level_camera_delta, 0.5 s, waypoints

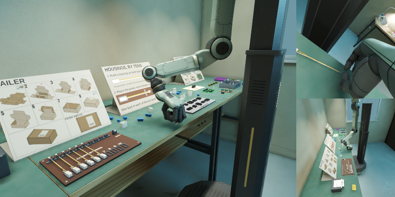R 117 359 866, 1 100 -1, 78 -2 -62, 0, tips 22 43 129, 25 69 131, 7 52 90, -13 48 80. Base. Camera 1157, 0 26 96, 100 2 0

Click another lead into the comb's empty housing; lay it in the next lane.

R514523513500500500501t500500500i500500500m500500500r500500501 B500500500
